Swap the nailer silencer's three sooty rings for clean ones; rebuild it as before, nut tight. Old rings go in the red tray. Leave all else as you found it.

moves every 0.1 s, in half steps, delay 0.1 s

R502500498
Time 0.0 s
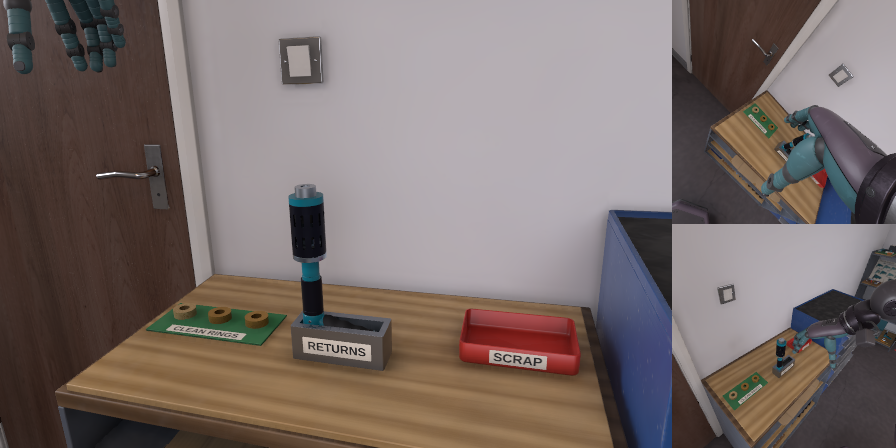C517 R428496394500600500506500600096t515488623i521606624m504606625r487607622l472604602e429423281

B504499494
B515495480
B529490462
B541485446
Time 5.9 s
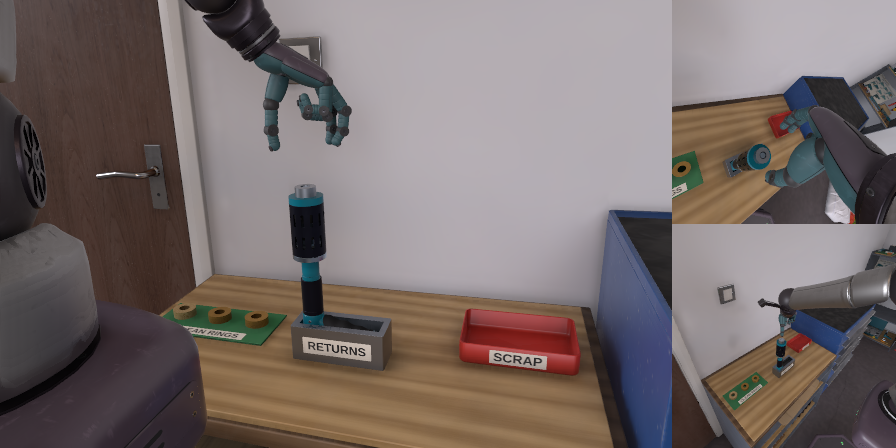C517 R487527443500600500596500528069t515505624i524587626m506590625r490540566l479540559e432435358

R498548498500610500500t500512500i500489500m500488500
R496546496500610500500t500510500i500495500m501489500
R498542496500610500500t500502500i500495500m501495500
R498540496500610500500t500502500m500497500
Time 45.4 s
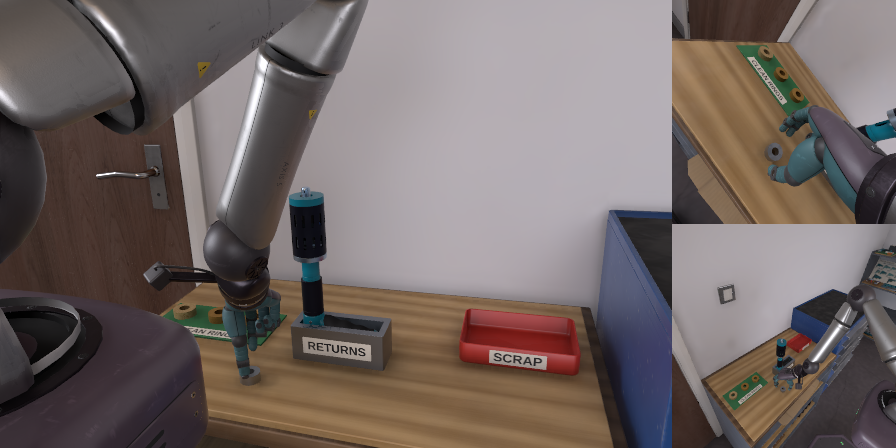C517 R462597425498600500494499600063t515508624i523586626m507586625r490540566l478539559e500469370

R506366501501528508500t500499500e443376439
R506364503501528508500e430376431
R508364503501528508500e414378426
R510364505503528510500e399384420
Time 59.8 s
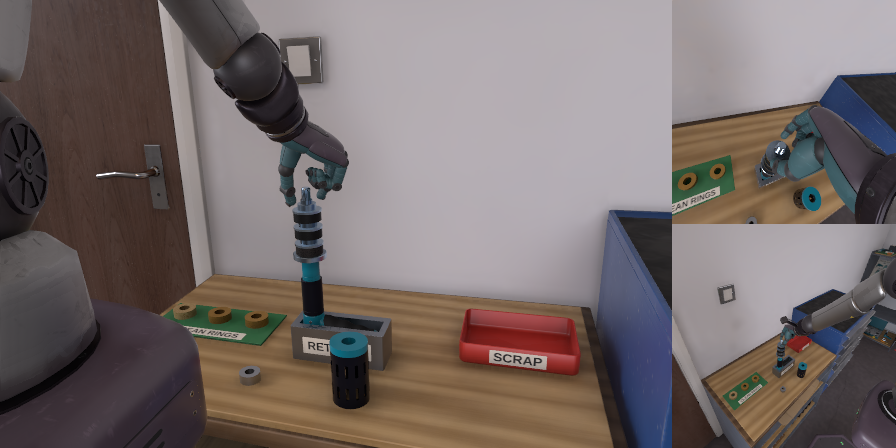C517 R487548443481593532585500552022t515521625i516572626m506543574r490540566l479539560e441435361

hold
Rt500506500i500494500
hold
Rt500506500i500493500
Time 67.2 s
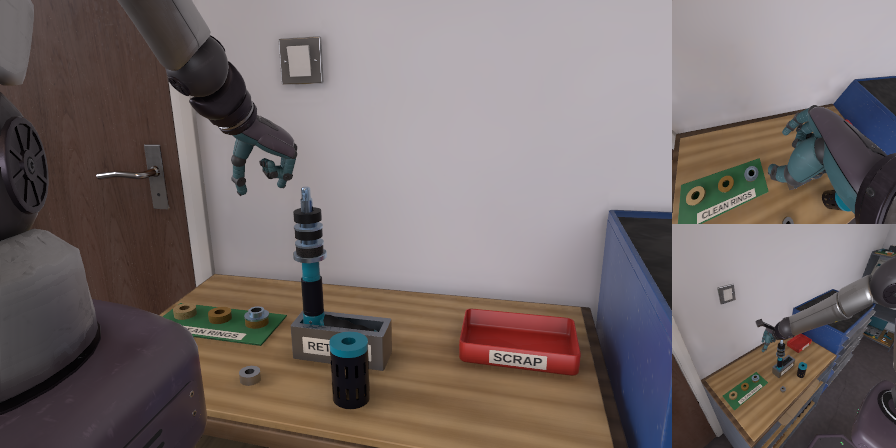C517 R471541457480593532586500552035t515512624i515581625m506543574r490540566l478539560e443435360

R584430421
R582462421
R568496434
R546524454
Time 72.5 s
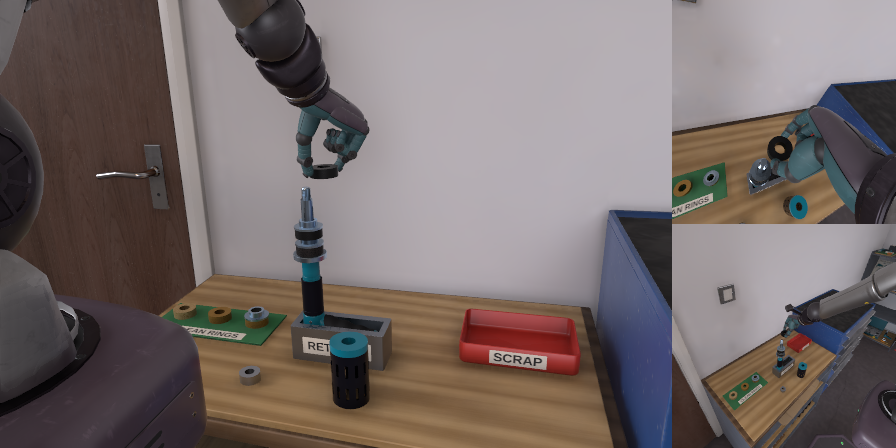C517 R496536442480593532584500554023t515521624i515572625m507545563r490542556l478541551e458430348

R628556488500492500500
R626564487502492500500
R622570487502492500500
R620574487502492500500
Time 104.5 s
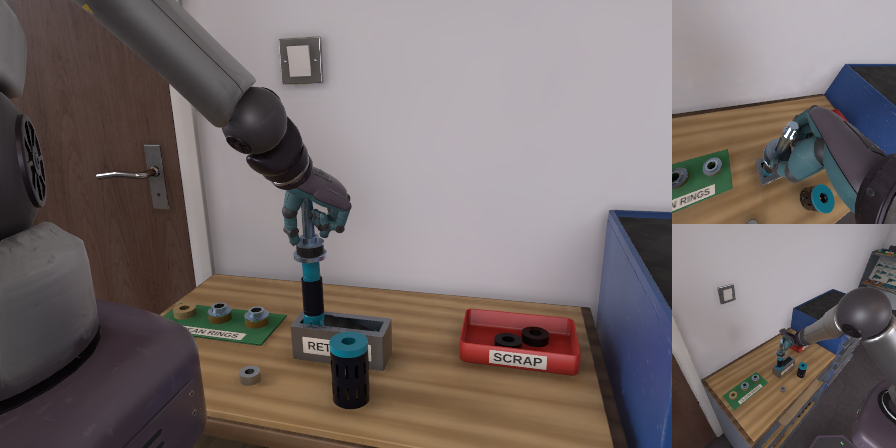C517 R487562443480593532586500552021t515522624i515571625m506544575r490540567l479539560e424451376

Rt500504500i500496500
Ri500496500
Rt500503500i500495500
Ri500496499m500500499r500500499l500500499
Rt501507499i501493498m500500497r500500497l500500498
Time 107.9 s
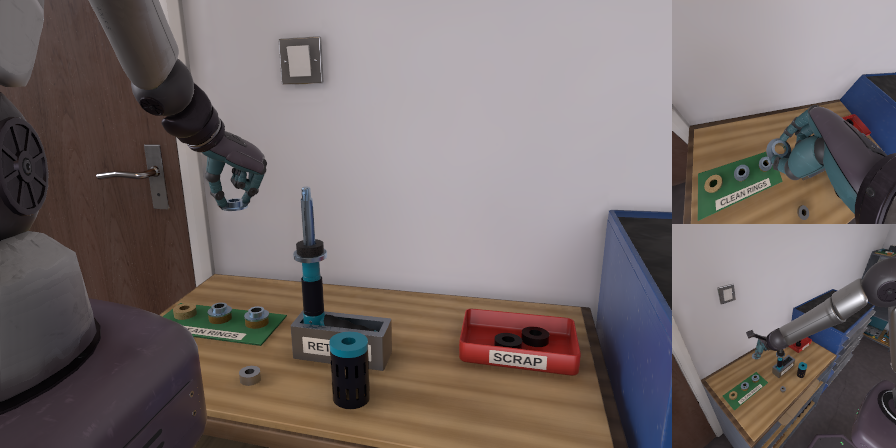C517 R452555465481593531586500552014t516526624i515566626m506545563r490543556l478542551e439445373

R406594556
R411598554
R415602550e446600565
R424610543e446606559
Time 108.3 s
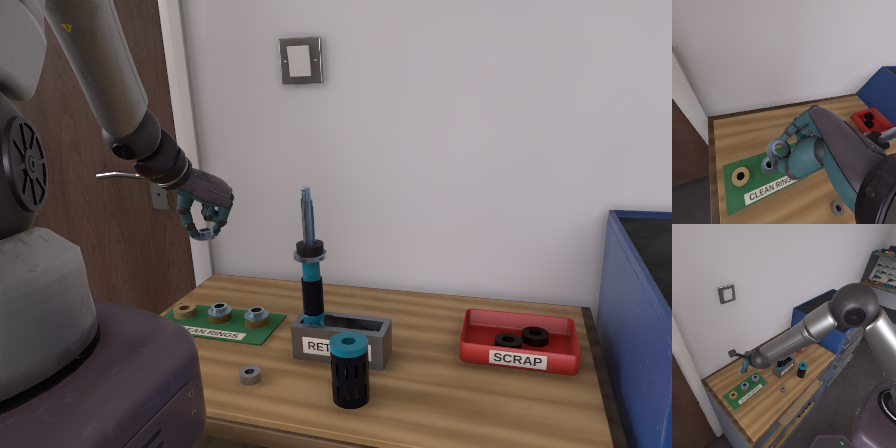C517 R437571474481593532586500552014t516526624i515566626m506545563r490543556l478542551e431459385

R436612536e451608552
R458600522e464594541
R479580512e473574528
R492548501
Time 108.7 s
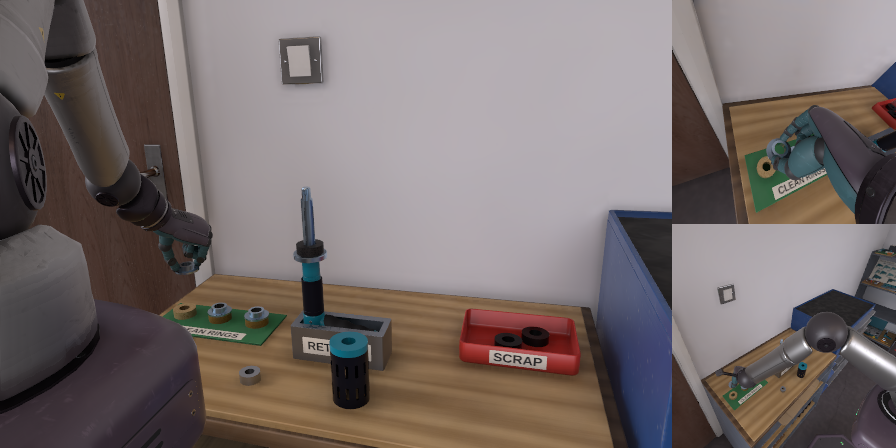C517 R427589480481593532586500552014t516526624i515566626m506545563r490543556l478542551e424475392

hold
hold
R502500498
R502498498
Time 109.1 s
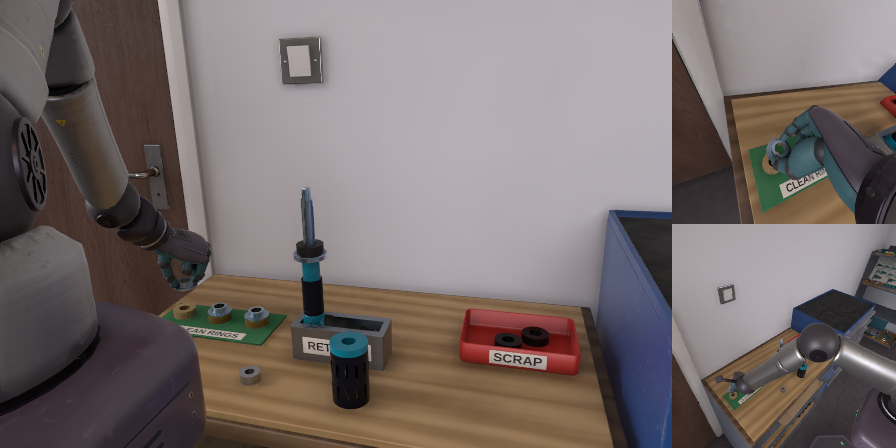C517 R426593481480593532586500552014t516526624i515566626m506545563r490543556l478542551e423477393

hold
hold
hold
R502496496
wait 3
R496510496
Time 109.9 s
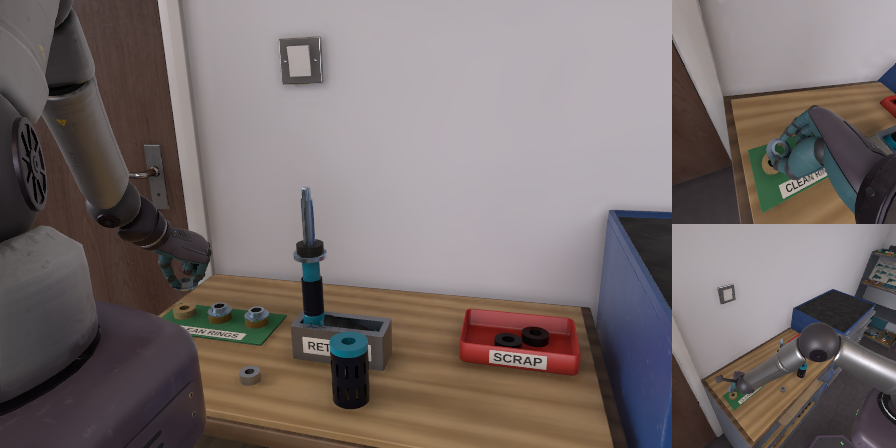C517 R426593481480593532586500552014t516526624i515566626m506545563r490543556l478542551e423477393

R491524493
R489540491
R491546493
R495544493
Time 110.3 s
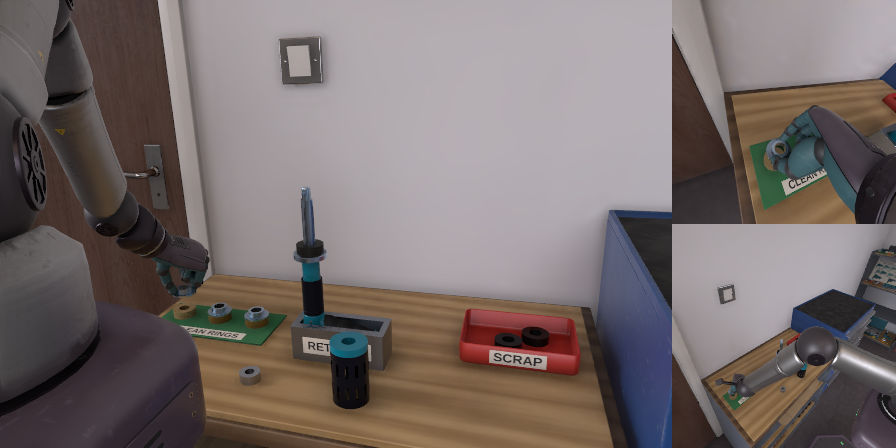C517 R425597480481593532586500552014t516526624i515566626m506545563r490543556l478542551e422480393

R498536496
R500522496
hold
hold
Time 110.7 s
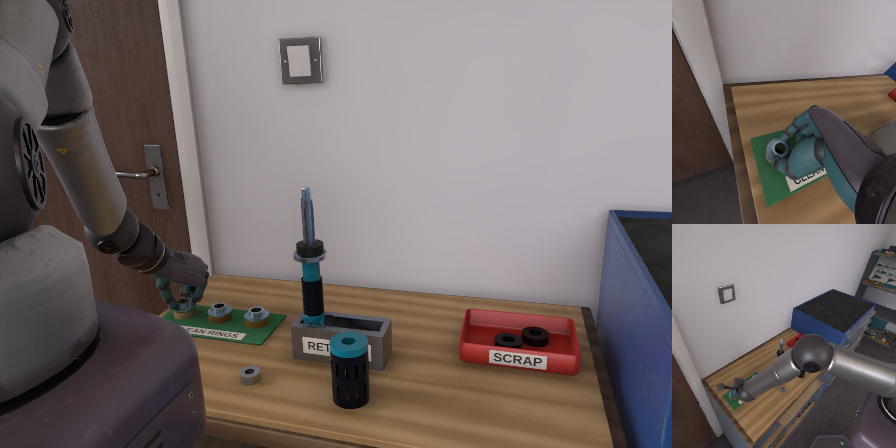C517 R424603479480593532586500552014t516526624i515566626m506545563r490543556l478542551e420485395

R502498498
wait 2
Rt500509498i501491497m500500501r500500501
Rt500503499i501497499m500499505r500499502l501498503
Rt499497500i500504500m500498508r500498505l501497504
Rt500494500i500506500m500499509r500498508l500498505
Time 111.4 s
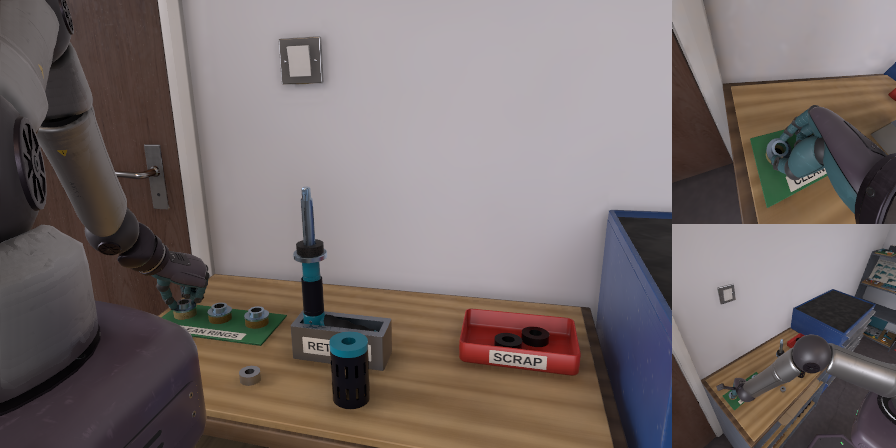C517 R424604480480593532586500552014t516526624i515567625m506544566r490542558l478541553e420485395

Ri499506500l500499503
Rm500500502r500499505
Rt500499500i500501500m500500501r500500502l501500502
Rr500500501
R502484496
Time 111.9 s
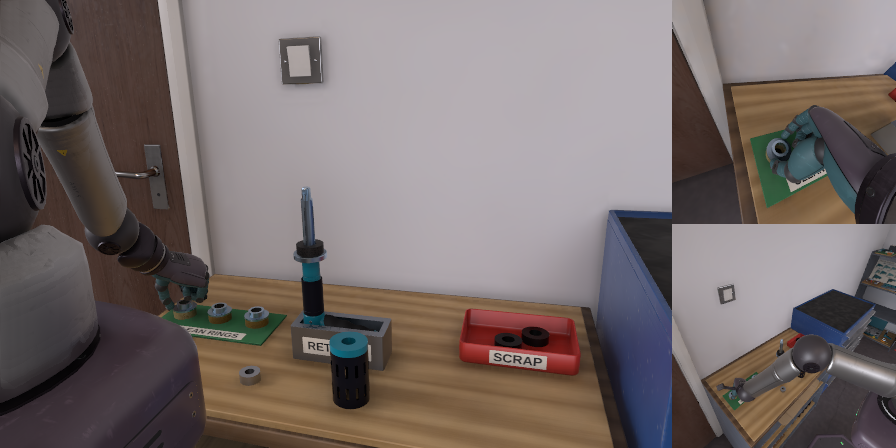C517 R424604480480593532586500552023t515521624i515573625m507543573r490540566l479539558e420485395

R502460496l500500502
R515426491t500492500i500508500
R532400479l500500501e523412472
R551384469e528394460
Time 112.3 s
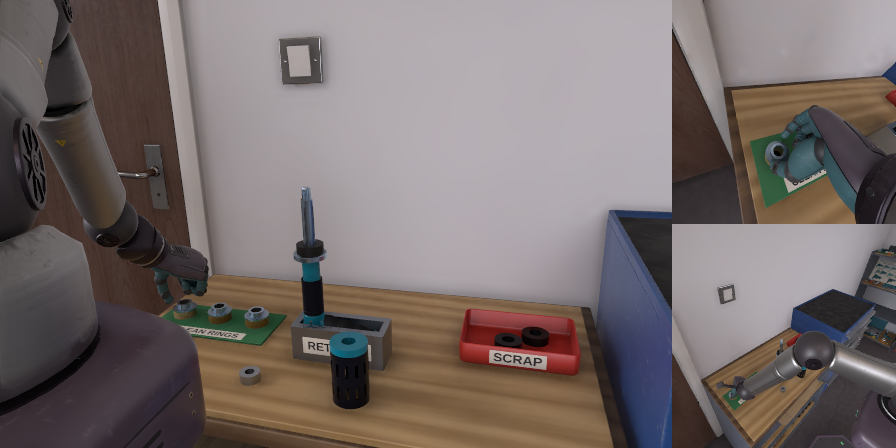C517 R425597479481593532586500552029t515517624i515578625m507543574r490540566l479539560e422477392

R564380458
R575384453
R581388451
R585390448
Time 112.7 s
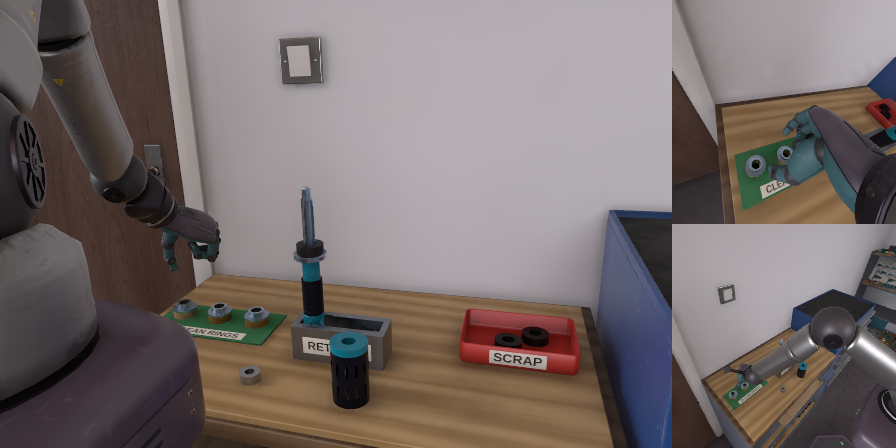C517 R434580474481593532586500552034t515513624i515581625m507543574r490540566l479539560e426463386

R587392448
R590396444
R592398444
R594400442e558428421
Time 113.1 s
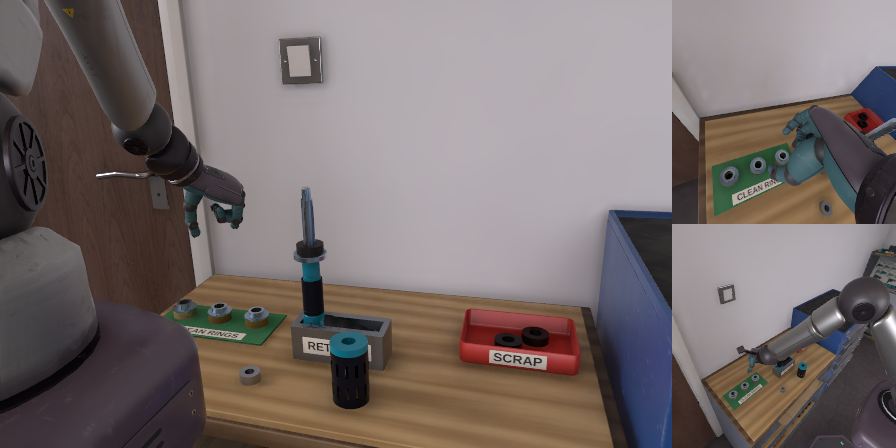C517 R448562466480593532586500552034t515513624i515581625m507543574r490540566l479539560e436448376

R596402443
R598406441
R600410439
R602416437
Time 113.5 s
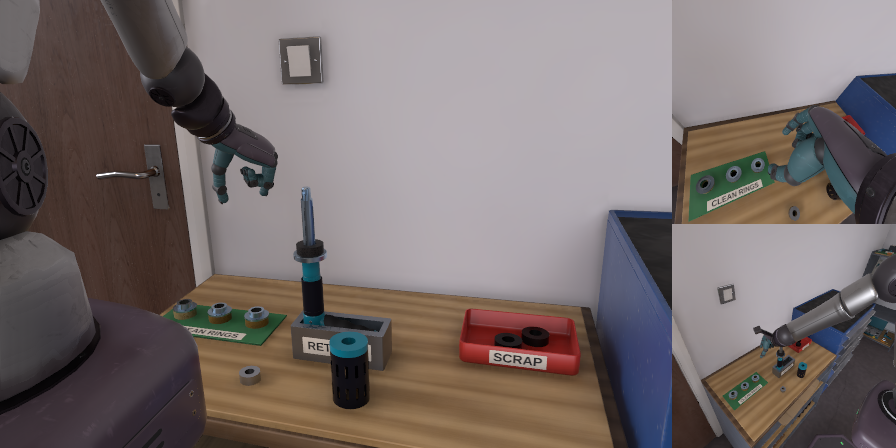C517 R463546457480593532586500552035t515513624i515581625m507543574r490540566l479539560e445436362

R606422435
R598446441
R581478451
R555512465
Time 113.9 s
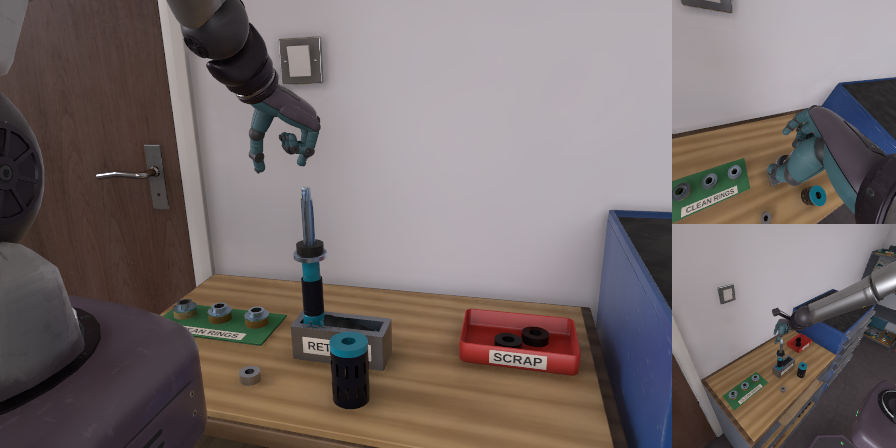C517 R482533446480593532586500552035t515513624i515581625m507543574r490540566l479539560e456428346

R530538481
R513542491
R502530496
R500512498
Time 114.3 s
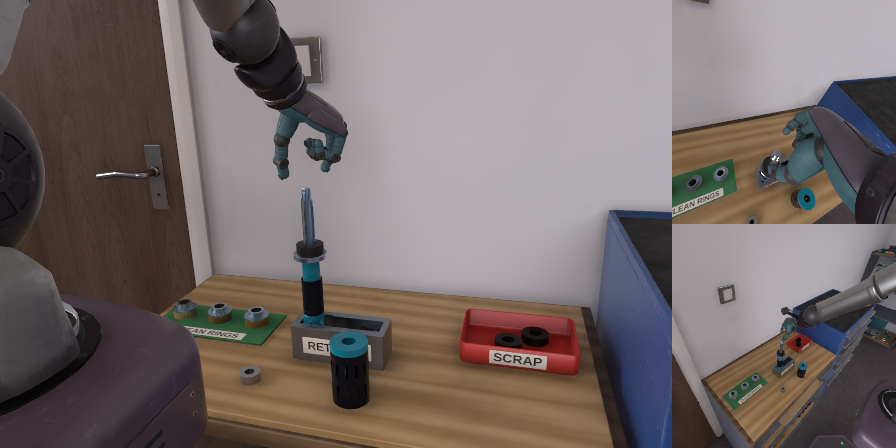C517 R487537443480593532586500552035t515513624i515581625m507543574r490540566l479539560e456429348

hold
hold
hold
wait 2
R500500498
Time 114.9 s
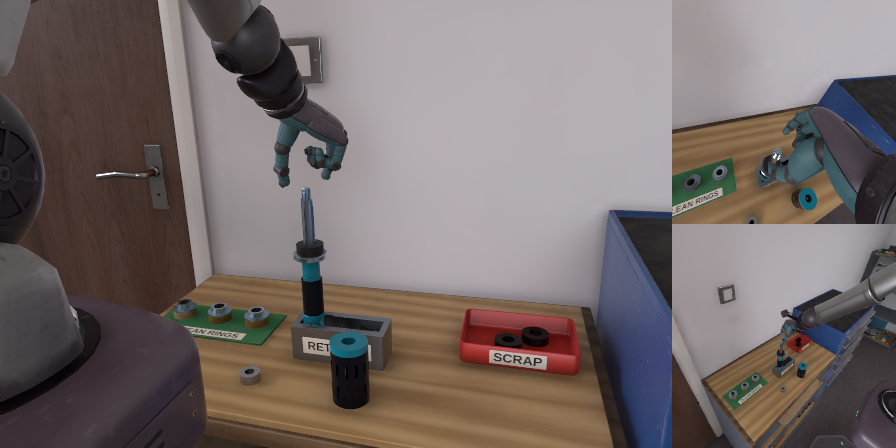C517 R487539443480593532586500552035t515513624i515581625m507543574r490540566l479539560e455430350

hold
hold
hold
R500520496e467510527
R502542496
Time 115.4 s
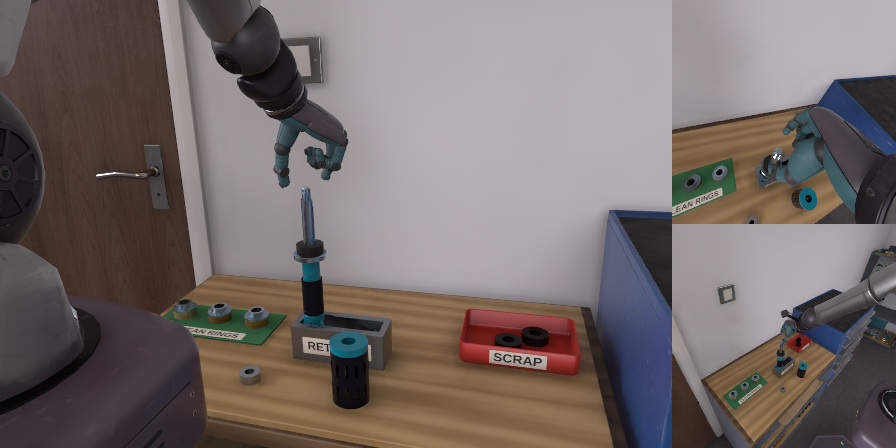C517 R487539443480593532586500552035t515513624i515581625m507543574r490540566l479539560e455430350

R500558496e382544582
R500552498e368556582
R500540498500500498500e381558569
R502534498e408556558
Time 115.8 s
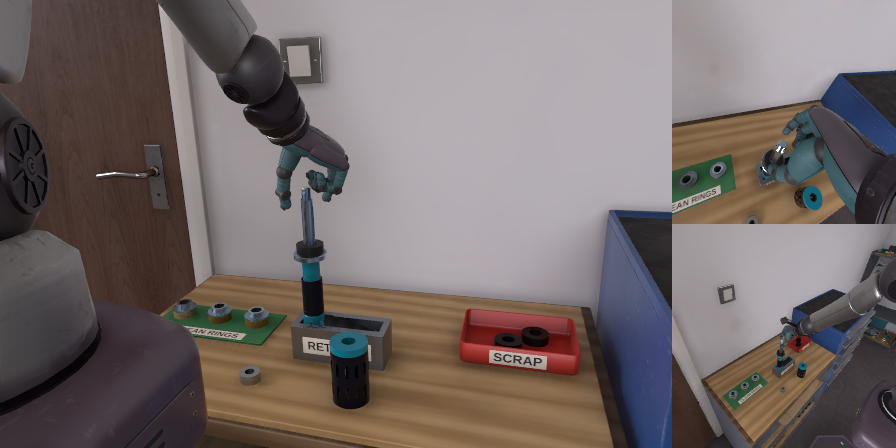C517 R487548443480593532585501552035t515513624i515581625m507543574r490540566l479539560e441436361

R502548496e426562559
R502568496
R502578498
R502570498
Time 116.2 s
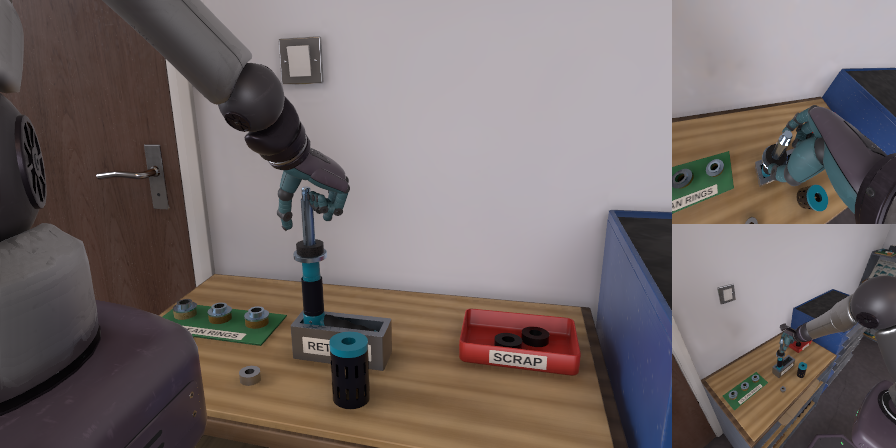C517 R487557442480593532585500552035t515513624i515581625m507543574r490540566l479539560e427446371

R502550498
hold
R502510496
hold
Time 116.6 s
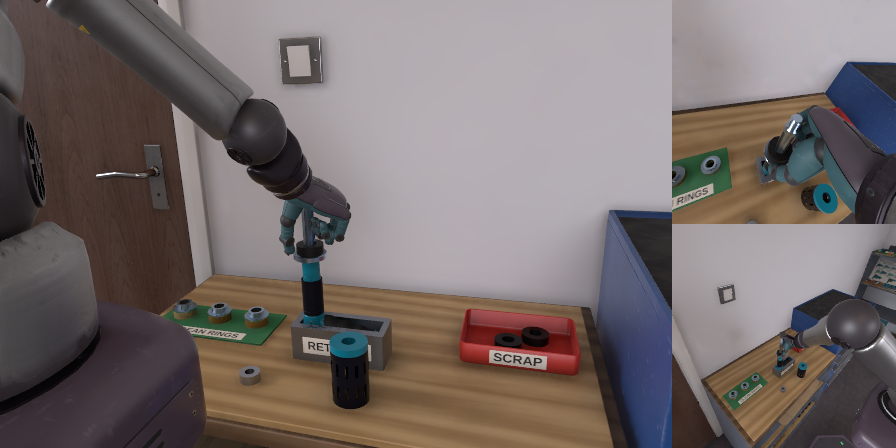C517 R487565443481593532585500552035t515513624i515581625m507543574r490540566l479539560e420457379

Rt500506500i500495500
hold
Ri500495500
Rt500504500i500495500
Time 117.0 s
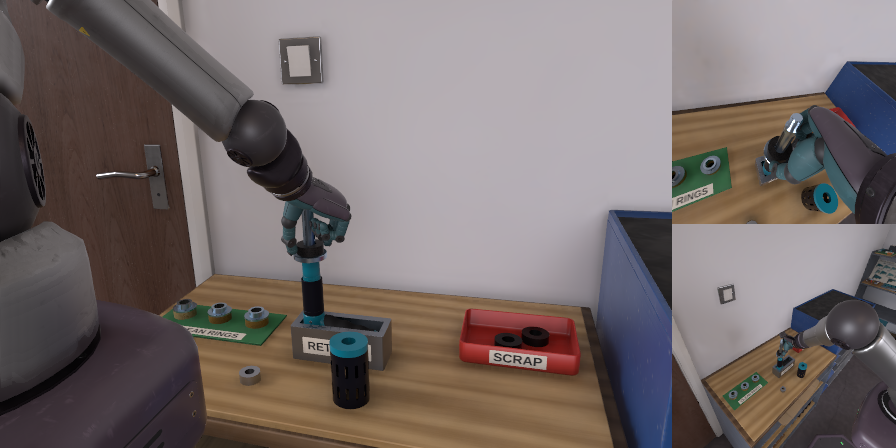C517 R487565443481593532586500552028t515518624i515577625m507543574r490540566l479539560e420457379

Ri500495500
Rt500503500i500495500
Rt499500500i500499500
Rt500505499i501495499m500500499r500500499l500500499
Rt500509498i501491498m500500497r500500497l501500497
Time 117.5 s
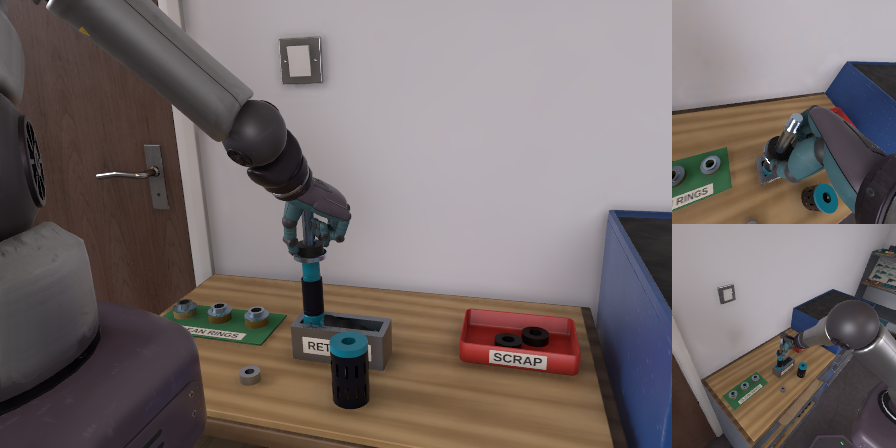C517 R487565443481593532586500552024t515519624i515573626m507543574r490540566l479539560e420457379

Rt501511498i501489498
Rm500500497r500500497l501501497
Rt501511498i501489498m500500497r500500497
Rm500500497r500500497l500500498
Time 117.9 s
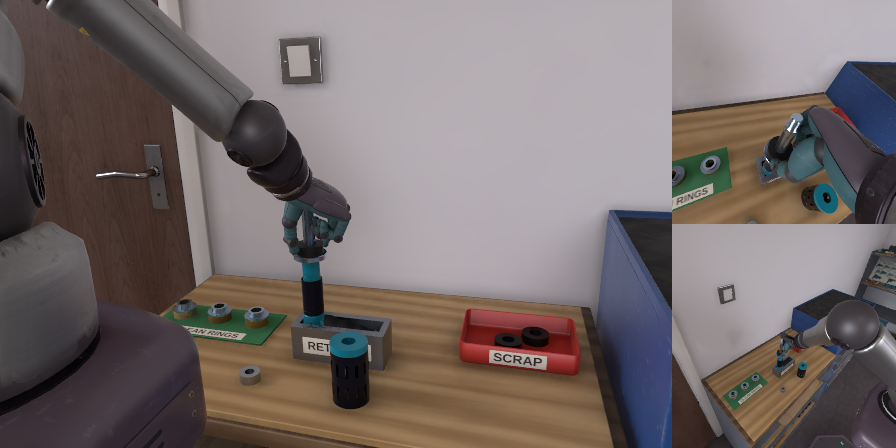C517 R487565443481593532586500552022t515521624i515572625m507543570r490540562l479540556e420457379

Rm500500497r500500497l500500498
hold
Rm500500497r500501497l500501498
R502494498
R502472498
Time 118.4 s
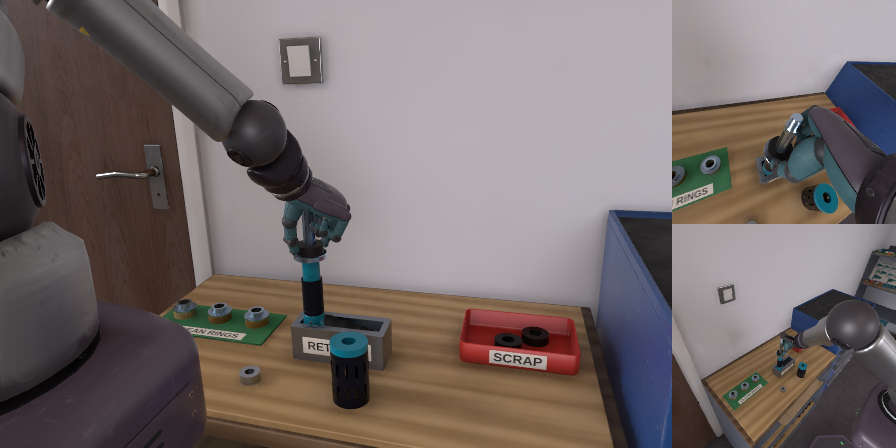C517 R487565443481593532586500552022t515521624i515572625m507543565r490541558l479540553e420457379

R502444498m500501498r499501499l500501498
R500414496
R501400494
R502404496m500501499r500501499
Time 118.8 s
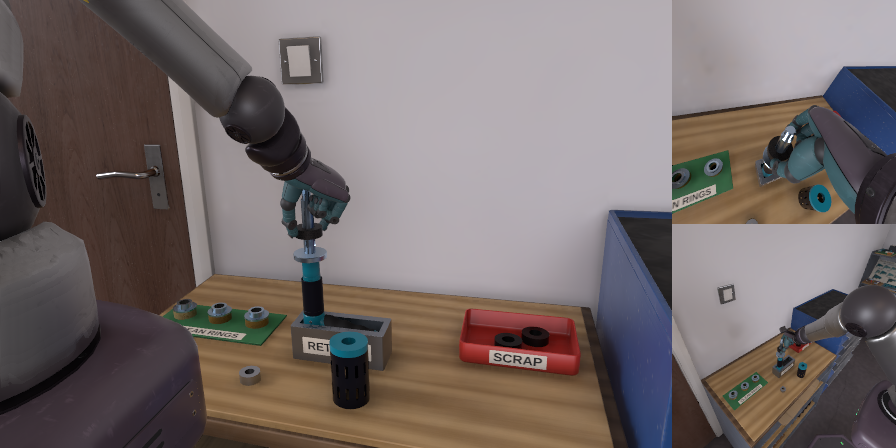C517 R487557443481593532586500552022t515521624i515572625m507544563r490542557l478542551e423450374

R502418500e561432425
R504432500e506468454
R500444500e458494478
R508448497500498500500e455502488
